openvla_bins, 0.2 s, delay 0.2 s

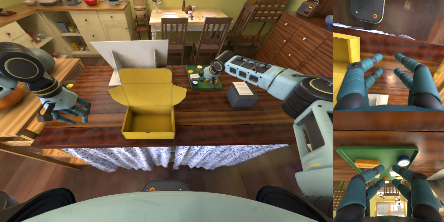R 246 -209 706, -2 3 100, -100 4 -2, 16, tips 18 -16 131, 19 16 131, -19 16 131, -19 -16 131. L -332 23 425, -2 59 81, -98 13 -12, 25, tips 19 21 131, 19 -21 131, -19 -21 131, -19 21 131. Base. Head -1 54. Camera 1424, 0 -59 -81

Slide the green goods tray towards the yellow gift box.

129 136 145 128 128 128 36 128 128 128 128 128 128 128 128 128 128 128 128 128 128 128 128 128 128 58 128 128 128 128 128 128 128 128 128 128 128 128 128 128 128 128 128
